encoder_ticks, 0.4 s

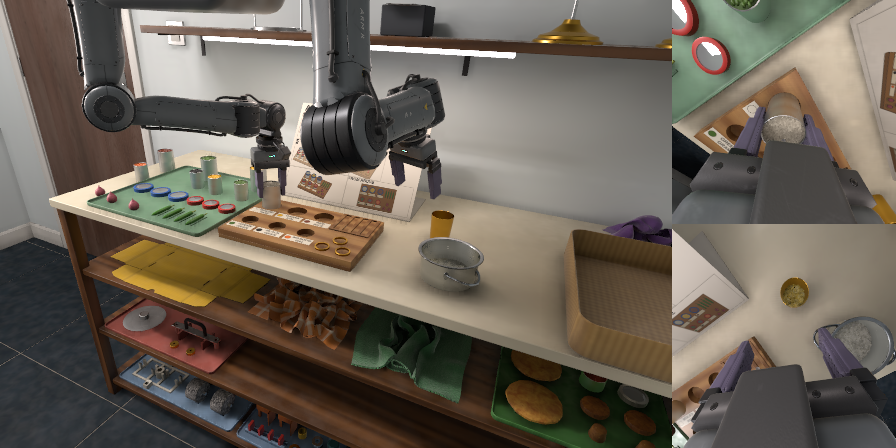R joints -30 13 14 124 -43 -74 64, 315 -337 958, 32 -13 -94, -39 -92 0, 94. L joints -9 6 -40 99 27 -88 62, 301 63 869, 0 0 -100, 74 -67 0, 52. Torso joints 617. Base. Camera -593 -548 1289, 82 38 -43, 43 -90 3
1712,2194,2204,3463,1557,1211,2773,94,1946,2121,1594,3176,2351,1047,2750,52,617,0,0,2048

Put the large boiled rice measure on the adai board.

1712,2194,2204,3463,1557,1211,2773,94,1943,2115,1600,3163,2348,1060,2745,42,617,0,0,2048
